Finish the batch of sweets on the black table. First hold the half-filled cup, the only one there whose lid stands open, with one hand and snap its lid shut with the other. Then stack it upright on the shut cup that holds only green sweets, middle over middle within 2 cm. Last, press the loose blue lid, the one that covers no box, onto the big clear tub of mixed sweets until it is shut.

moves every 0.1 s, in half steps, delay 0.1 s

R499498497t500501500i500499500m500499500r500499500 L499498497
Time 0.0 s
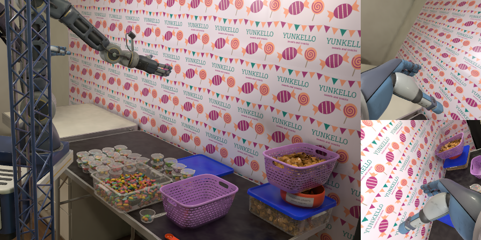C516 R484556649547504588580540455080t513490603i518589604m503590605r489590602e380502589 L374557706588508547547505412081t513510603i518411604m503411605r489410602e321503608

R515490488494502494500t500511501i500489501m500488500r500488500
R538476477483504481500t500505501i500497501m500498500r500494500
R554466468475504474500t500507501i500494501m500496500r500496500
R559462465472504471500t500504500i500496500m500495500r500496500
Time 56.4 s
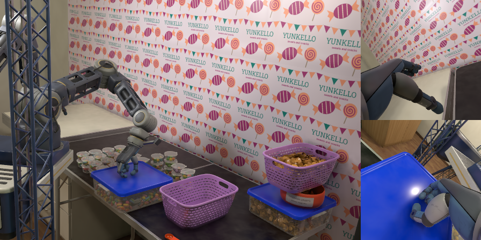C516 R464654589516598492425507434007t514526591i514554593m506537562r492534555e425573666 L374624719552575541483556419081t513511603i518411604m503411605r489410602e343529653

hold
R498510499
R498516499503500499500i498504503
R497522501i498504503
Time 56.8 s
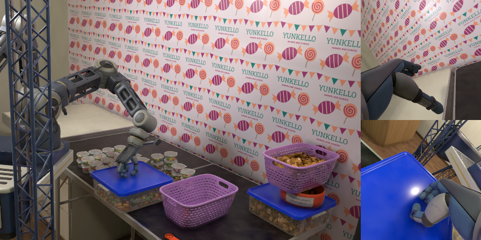C516 R464654589516598492425507434007t514526591i515553591m506537562r492534555e425573666 L374624719552575541483556419081t513511603i518411604m503411605r489410602e344529652

R499528502503500497500
R499530502505500498500
hold
Ri498505506
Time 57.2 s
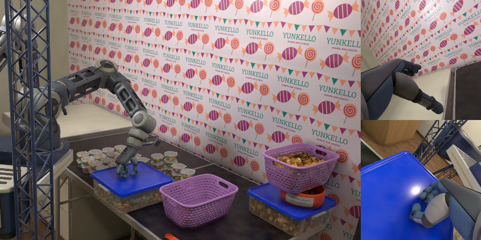C516 R463655589517598493425508435007t515525589i515553589m506537562r492534555e426573666 L374624719552575541483556419081t513511603i518411604m503411605r489410602e344529653

hold
Rt500502501i498505507
Rt500501501i497508507
R501516503t498487503i495525506
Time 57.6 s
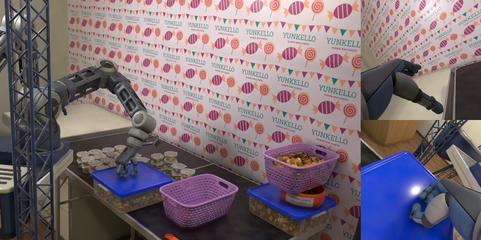C516 R463655589516598493425508435007t515525589i515552589m506537562r492534555e426573666 L374624719552575541483556419081t513511603i518411604m503411605r489410602e344529653

R501496504t496480503i494532506
R501468504503500497500t496478502i494535504
R498442499502500494500t499488499i495530500
R504426501500500487500t501498499i499507498e465454505
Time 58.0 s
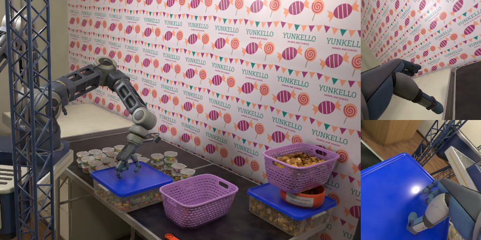C516 R464649590518598494425510434043t511505592i510585594m506537562r492534555e423568666 L374624719552575541483556419081t513511603i518411604m503411605r489410602e343529652

R507420509501500479500t502503500i502489499e454454505
R512422515502498475500i502484500e447456507
R514424515502498475500t500502500i502488499
R516432514499498478500i501494499
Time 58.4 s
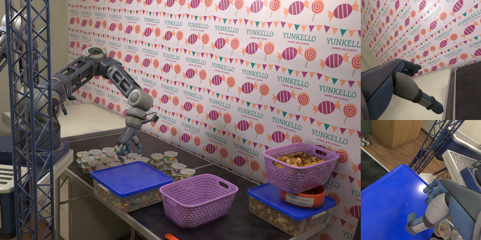C516 R467632592534594495428522434035t513508592i512573593m506537562r492534555e413558667 L374624719552575541483556419081t513511603i518411604m503411605r489410602e344529652

R513446511500498483500
R508464507500500489500i500499500
hold
hold
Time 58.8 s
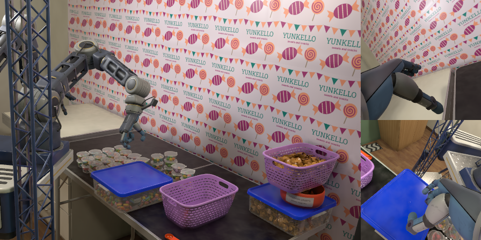C516 R469624594542591495431528433033t512508592i513571592m506537562r492534555e407554667 L374624719552575541483556419081t513511603i518411604m503411605r489410602e344529652

hold
hold
hold
hold
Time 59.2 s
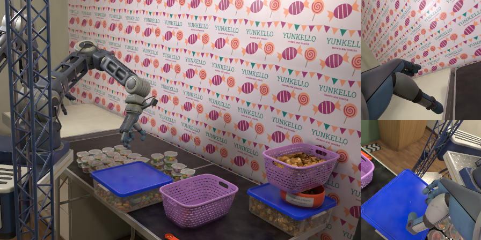C516 R469624594542591495431528433033t512508592i513571592m506537562r492534555e407555667 L374624719552575541483556419081t513511603i518411604m503411605r489410602e344529653

hold
hold
hold
hold
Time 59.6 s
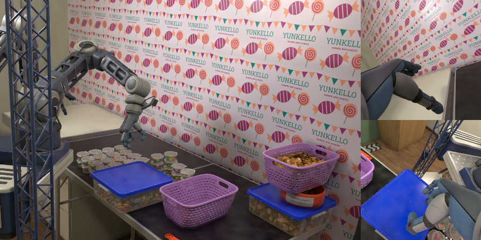C516 R469624594542591495431528433033t512508592i513571592m506537562r492534555e407555667 L374624719552575541483556419081t513511603i518411604m503411605r489410602e344529653

hold
hold
hold
hold
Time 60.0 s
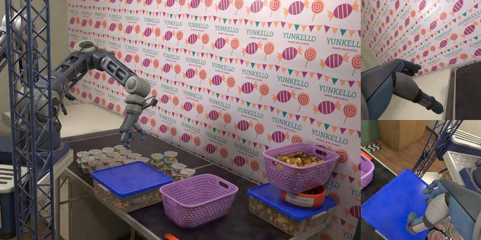C516 R469624594542591495431528433033t512508592i513571592m506537562r492534555e407555667 L374624719552575541483556419081t513511603i518411604m503411605r489410602e344529653

hold
hold
hold
hold
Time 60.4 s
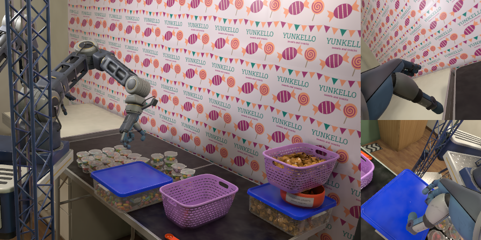C516 R469624594542591495431528433033t512508592i513571592m506537562r492534555e407555667 L374624719552575541483556419081t513511603i518411604m503411605r489410602e344529653

hold
hold
hold
hold
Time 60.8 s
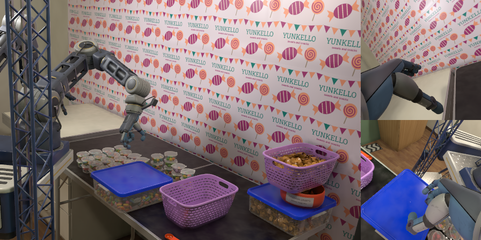C516 R469624594542591495431528433033t512508592i513571592m506537562r492534555e407555667 L374624719552575541483556419081t513511603i518411604m503411605r489410602e344529653

hold
hold
hold
hold
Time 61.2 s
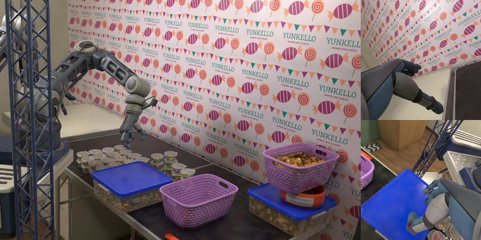C516 R469624594542591495431528433033t512508592i513571592m506537562r492534555e407555667 L374624719552575541483556419081t513511603i518411604m503411605r489410602e344529653

hold
hold
hold
hold
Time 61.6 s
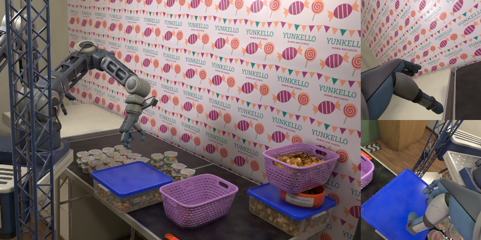C516 R469624594542591495431528433033t512508592i513571592m506537562r492534555e407555667 L374624719552575541483556419081t513511603i518411604m503411605r489410602e344529653

hold
hold
hold
hold
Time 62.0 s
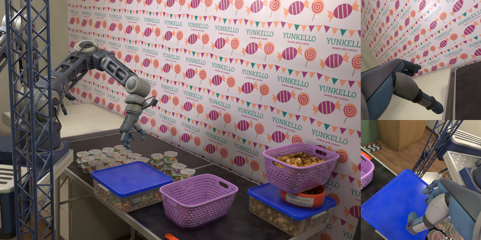C516 R469624594542591495431528433033t512508592i513571592m506537562r492534555e407555668 L374624719552575541483556419081t513511603i518411604m503411605r489410602e344529653

hold
hold
hold
hold
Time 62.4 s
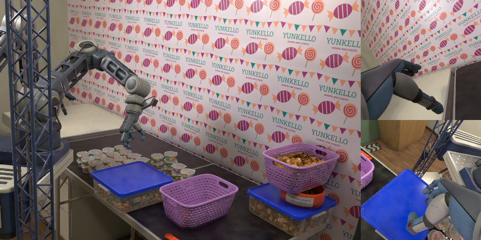C516 R469624594542591495431528433033t512508592i513571592m506537562r492534555e407555668 L374624719552575541483556419081t513511603i518411604m503411605r489410602e344529653

hold
hold
hold
hold
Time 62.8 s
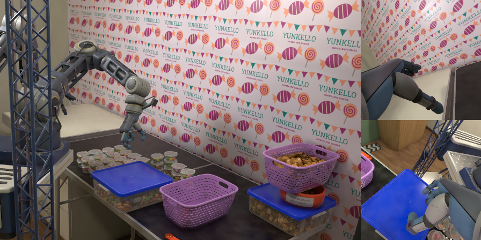C516 R469624594542591495431528433033t512508592i513571592m506537562r492534555e407555668 L374624719552575541483556419081t513511603i518411604m503411605r489410602e344529653

hold
hold
hold
hold
hold
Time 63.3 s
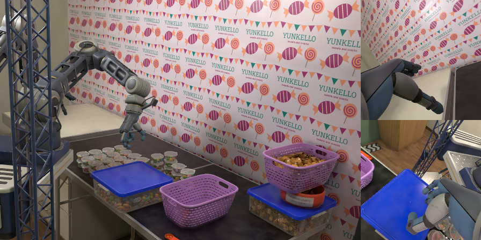C516 R469624594542591495431528433033t512508592i513571592m506537562r492534555e407555668 L374624719552575541483556419081t513511603i518411604m503411605r489410602e344529653

hold
hold
hold
hold
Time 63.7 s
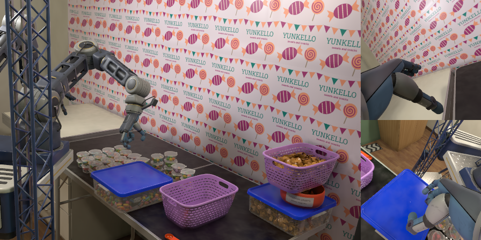C516 R469624594542591495431528433033t512508592i513571592m506537562r492534555e407555668 L374624719552575541483556419081t513511603i518411604m503411605r489410602e344529653

done
